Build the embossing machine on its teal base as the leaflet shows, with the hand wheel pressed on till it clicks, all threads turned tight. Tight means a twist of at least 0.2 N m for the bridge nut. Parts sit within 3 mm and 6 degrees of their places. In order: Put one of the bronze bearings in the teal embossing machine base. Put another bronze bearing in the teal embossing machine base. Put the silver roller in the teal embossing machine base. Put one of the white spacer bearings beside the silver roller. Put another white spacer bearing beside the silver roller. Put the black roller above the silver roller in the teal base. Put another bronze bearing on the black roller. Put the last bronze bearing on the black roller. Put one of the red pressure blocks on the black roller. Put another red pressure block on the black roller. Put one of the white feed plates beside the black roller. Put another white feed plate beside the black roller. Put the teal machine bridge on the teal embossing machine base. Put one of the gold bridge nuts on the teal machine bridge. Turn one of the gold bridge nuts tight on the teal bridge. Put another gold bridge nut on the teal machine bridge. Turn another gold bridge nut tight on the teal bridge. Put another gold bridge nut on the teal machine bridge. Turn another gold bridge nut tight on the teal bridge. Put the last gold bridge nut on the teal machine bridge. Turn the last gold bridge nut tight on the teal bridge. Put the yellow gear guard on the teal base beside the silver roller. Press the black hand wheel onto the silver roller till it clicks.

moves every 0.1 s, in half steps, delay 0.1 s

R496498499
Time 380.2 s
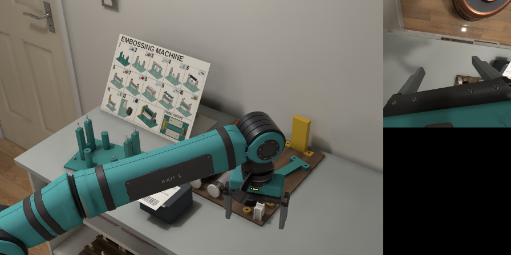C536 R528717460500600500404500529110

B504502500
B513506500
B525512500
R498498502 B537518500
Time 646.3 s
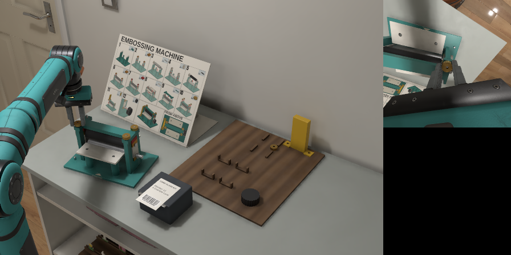C536 R400742595499600499401499516024

R500498498500642498500
R500498498500642498500
R500498498500642498500
R500498498498642498500
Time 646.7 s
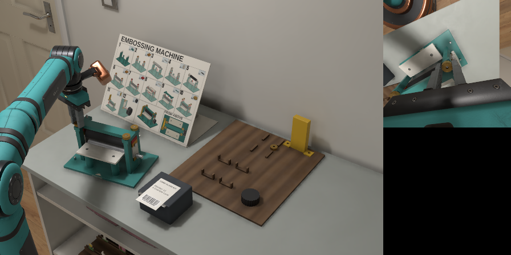C536 R400742595499600500444499583024

R500498498498642498500
R500498498498642498500
R500498498498642500500
R500498498500642500500
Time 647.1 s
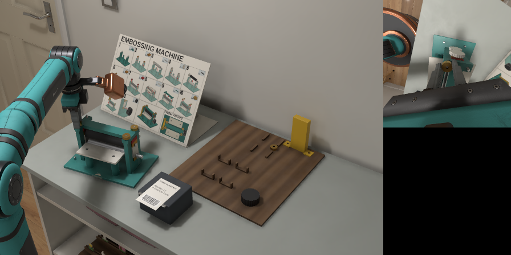C536 R400742596500600500511500599024

R500498498500642500500
R500498498500642500500
R500498498500642500500
R500498498500618500500
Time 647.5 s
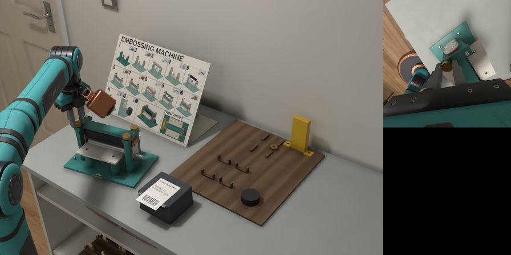C536 R400742596500600501579500561024

R500498498500574500500
hold
hold
hold
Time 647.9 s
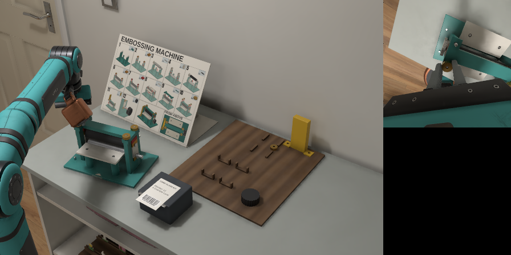C536 R400742596500600500599500513024

hold
R500498498500500500510
R500498498500500500509
hold
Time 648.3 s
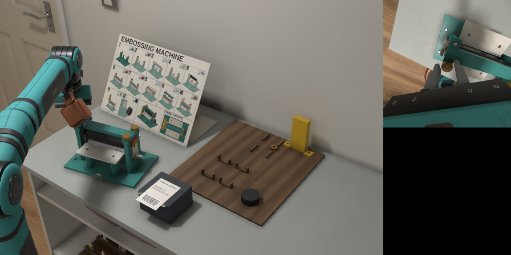C536 R400742596500600500599500513033

hold
R500498498500494500500
R500498498500456500500
R500496498500412500500
R500496498500378500500
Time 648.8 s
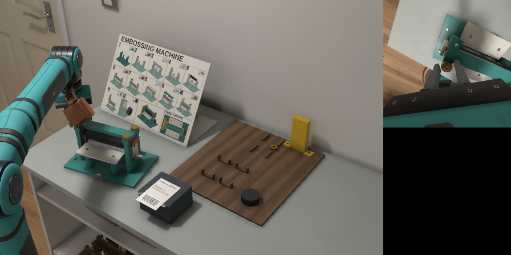C536 R401742596500600500595500532033

R498498498500364500500
R498498498500360500500
R498498498500358500500
R500498498500358500500
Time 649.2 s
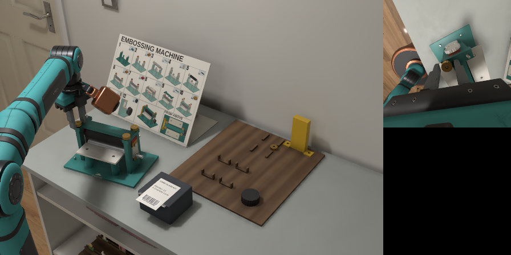C536 R400742596500600500554500584033

R500498498500358500500
R500498498502358500500
R500498498502358500500
R501498496502358500500
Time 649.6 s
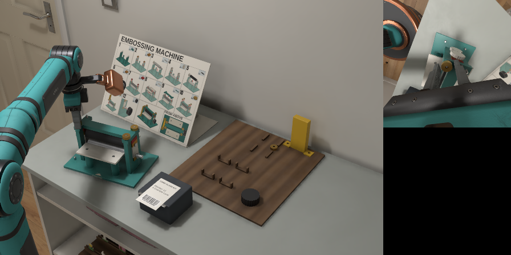C536 R400742596500600499476501597033

R501498496500358500500
R500498498500358500500
R498496498500358500500
R500496498500358502500
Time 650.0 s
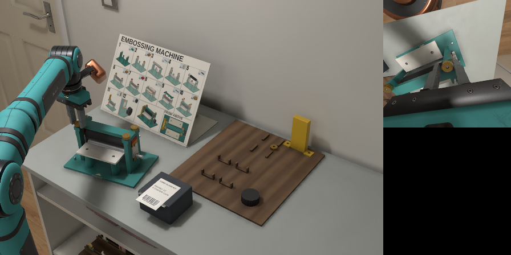C536 R400742596501600499409501540033

R500496498500358502500
R500498498500358502500
R500498498500358502500
R500498498500358502500
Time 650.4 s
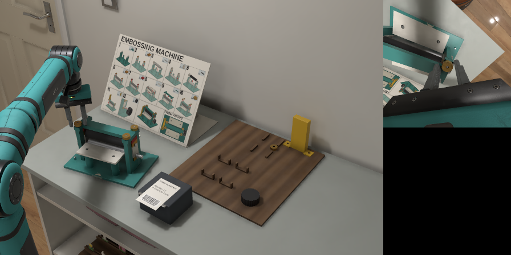C536 R400742595501600500408501462033

R500498498500358502500
R500498498500358502500
R500498498500358500500
R500498498500358500500
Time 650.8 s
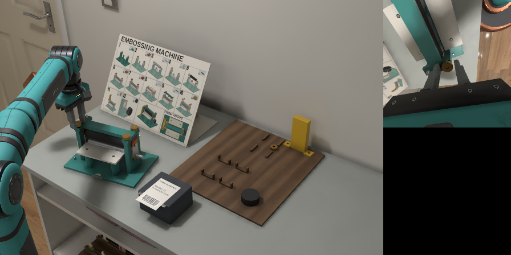C536 R401742595501600500464500407033

R498498498500360500500
R498498498498394502500
R500498498498438500500
hold
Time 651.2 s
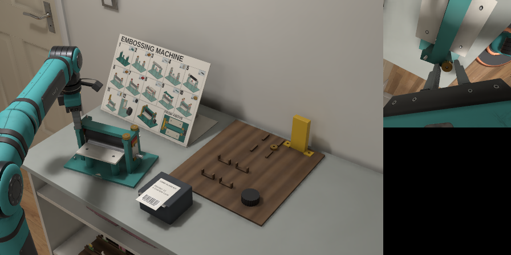C536 R401742595500600500528500404033

R500498498500494500500
hold
hold
R498498498500500500468
hold
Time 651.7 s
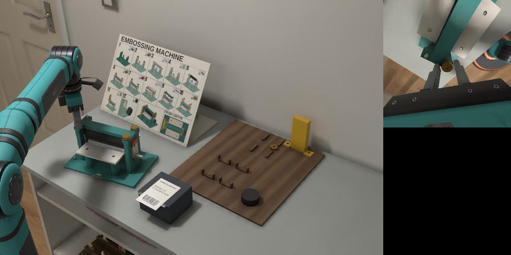C536 R401742595500600500530500405031

hold
hold
R500498498500518500500
R500498498500558500500
R500498498500600500500
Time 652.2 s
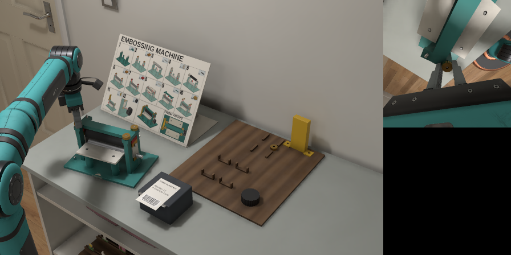C536 R401742596500600500526500403024

R500498498500628500500
R500498498500638500500
R500498498500642500500
R500498498502642498500
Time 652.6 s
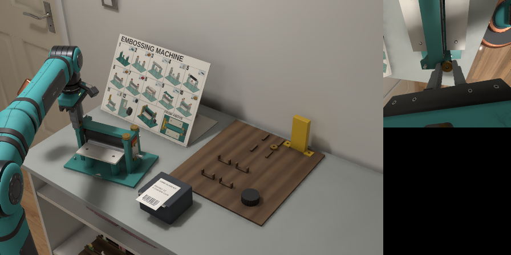C536 R401742595500600500467500406024

R500498498502642498500
R500498498502642498500
R500498500502642498500
R500498500500642498500
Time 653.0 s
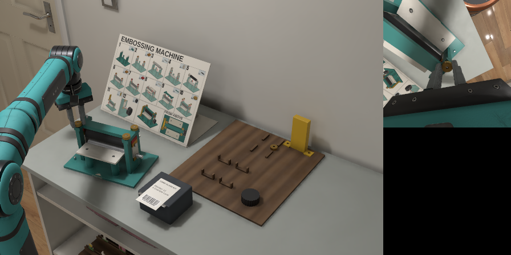C536 R400742595500600499405500468024

R500498500500642498500
R500498498500642498500
R500498498500642498500
R500498498500642498500
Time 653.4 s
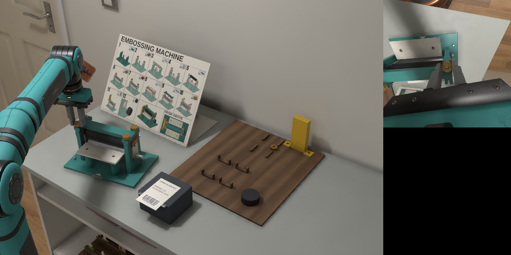C536 R400742595499600499411500547024

R502498498500642498500
R502498498500642498500
R502498498500642498500
R502498498498642498500
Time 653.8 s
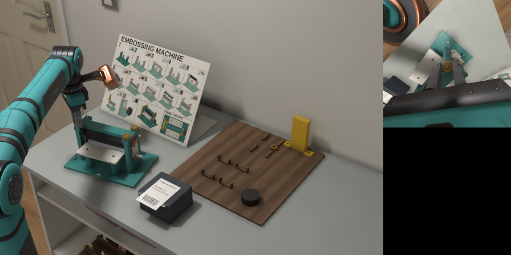C536 R400742595499600500473500596024

R502498498498642498500
R500498498498642498500
R500498498498642500500
R500498498500642500500
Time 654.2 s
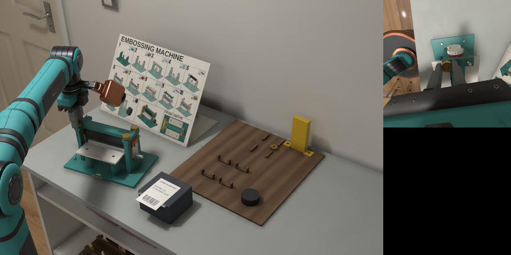C536 R400742596500600500551500586024

R500498498500642500500
R500498498500632500500
R500498498500592500500
R500498498500550500500
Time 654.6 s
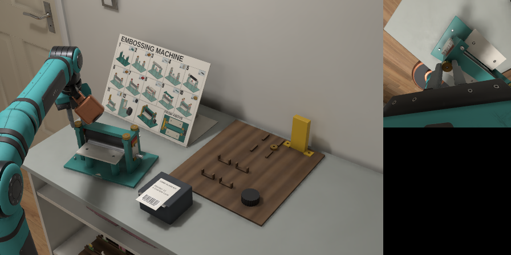C536 R400742596500600501597500526024

hold
hold
hold
R500498498500500500510
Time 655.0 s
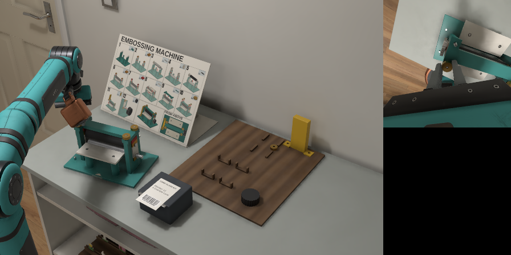C536 R400742596500600500599500512024

R500498498500500500509
hold
R501498496500470500500
R500498498500426500500
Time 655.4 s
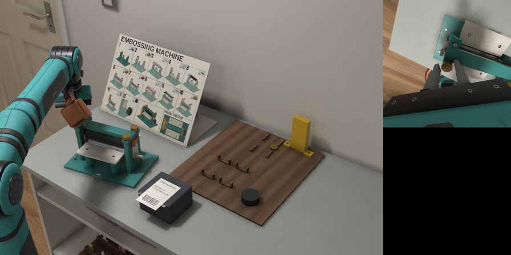C536 R400742596500600500599500512033

R500498498500386500500
R500498498500364500500
R498498498500356500500
R498498498500354500500
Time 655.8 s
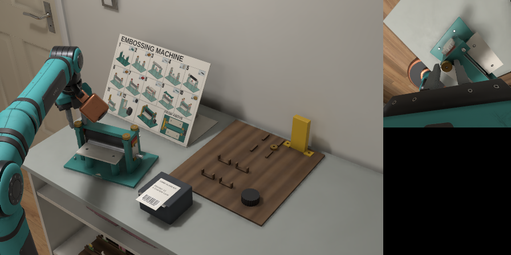C536 R401742596500600500580500559033

R498498498500354500500
R500498498500354500500
R500496498502352500500
R500496498502352500500
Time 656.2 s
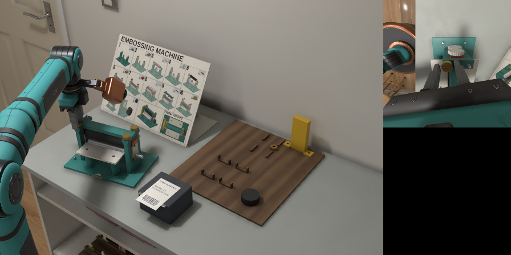C536 R400742596500600499510501599033

R500498498502354500500
R500498498500354500500
R500498498500354500500
R500498498500354500500
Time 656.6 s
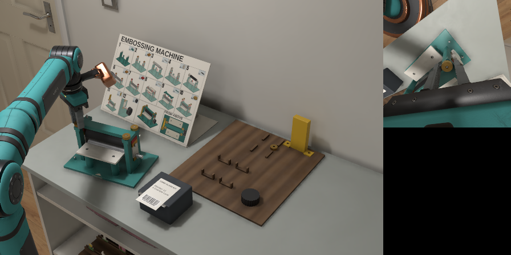C536 R400742596500600499426501567033

R501498496502354502500
R501498496500354502500
R500498498500354502500
R500498498500354500500
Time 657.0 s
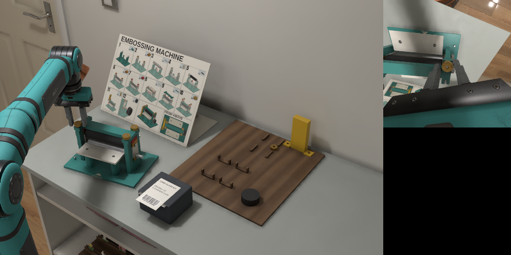C536 R401742595501600500400501500033

R500498498500354502500
R500498498500354502500
R500498498500354502500
R498498498500354500500
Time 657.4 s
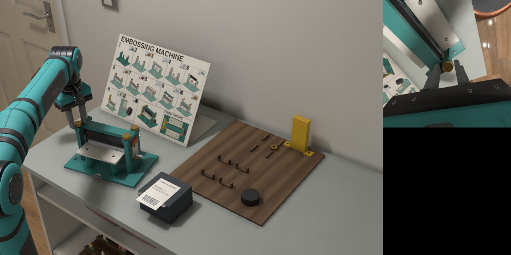C536 R401742595501600500433500426033

R498498498500354500500
R498498498498354500500
R500498498498354500500
R500498498498374500500
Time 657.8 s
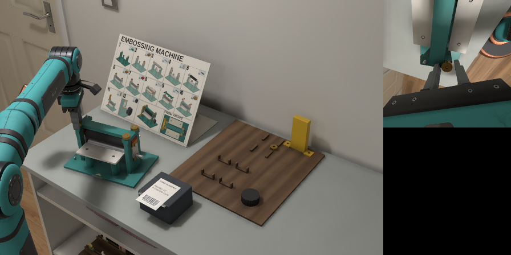C536 R400742595501600501519501402033

R500498498498418500500
hold
R500498498500488500500
hold
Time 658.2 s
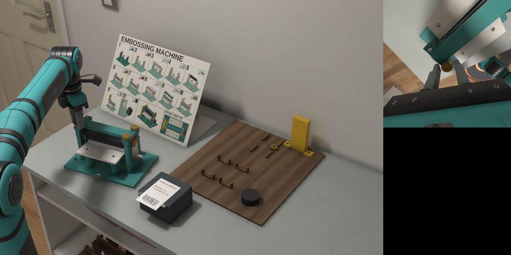C536 R401742596501600500561500421033

hold
hold
R498498498500500500468
hold
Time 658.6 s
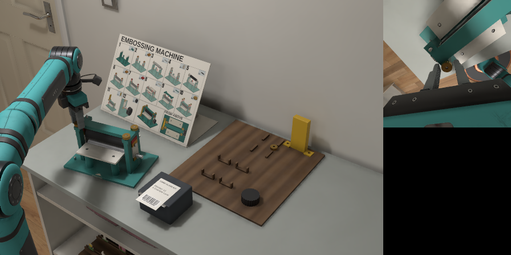C536 R401742595500600501562500421033

hold
R500498498
R500498498500506500500
R500498498500542500500
R500498498500586500500
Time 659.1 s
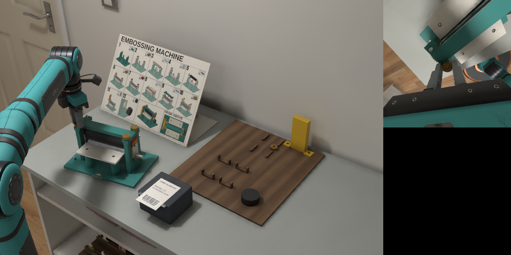C536 R400742596500600501561500421024

R500498498500624500500
R500498498500640500500
R500498498500644500500
R500498498502646500500
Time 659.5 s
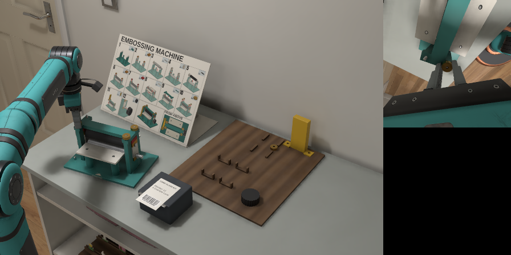C536 R400742595501600500498500400024

R500498498502646500500
R500498498502646500500
R500498498502646498500
R500498498500646498500
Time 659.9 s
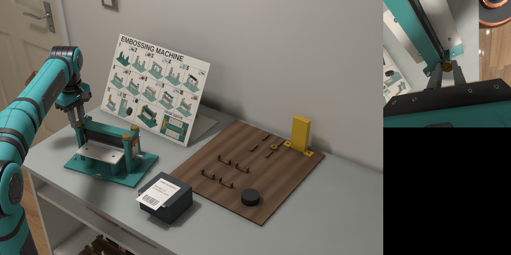C536 R400742595500600499425500434024

R500498498500646498500
R500498498500646498500
R500498498500646498500
R500498498500646498500
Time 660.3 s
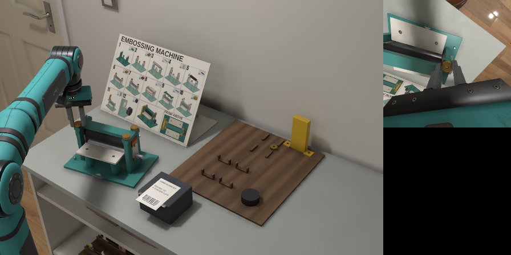C536 R400742595499600499401499511024

R500498498500646498500
R500498498500646498500
R502498498500646498500
R502498498498648498500
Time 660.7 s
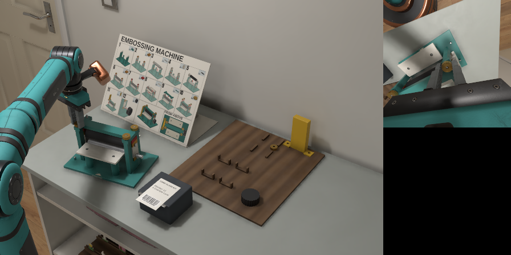C536 R400742595499600500433499575024

R502498498498648498500
R500498498498648498500
R500498498498646498500
R500498498500646500500
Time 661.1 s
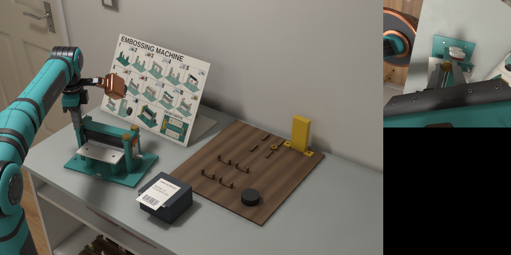C536 R400742596500600500510500599024

R500498498500648500500
R500498498500648500500
R500498500500646500500
R500498500500616500500
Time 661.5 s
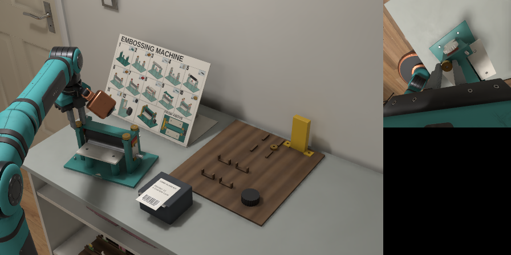C536 R400742595500600501586499551025

R500498500500570502500
hold
hold
hold
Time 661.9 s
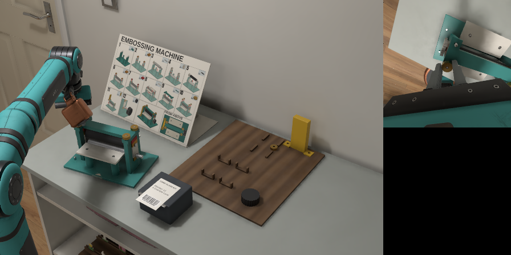C536 R400742596500600500599500513024

hold
R501498496500500500510
R501498496500500500509
hold
